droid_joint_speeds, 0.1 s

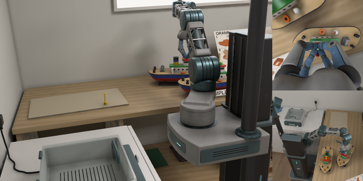R joints 124 -27 36 54 52 90 -79, -140 -569 175, 0 0 -100, 35 -94 0, 8, tips 0 -13 157, 14 0 157, 0 14 157, -13 0 157. Torso joints 576. Base. Camera 548 1013 557, -22 -92 -32, -97 25 -4

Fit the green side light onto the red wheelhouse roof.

[0.01, -0.01, 0.00, 0.00, 0.02, 0.00, -0.01, 1.00, 0.000, 0.000, 0.000, 0.000, 0.000, 0.000, 0.000, 0.000, 0.000, 0.000, 0.000, 0.000, 0.000, 0.000, 0.000, 0.00]
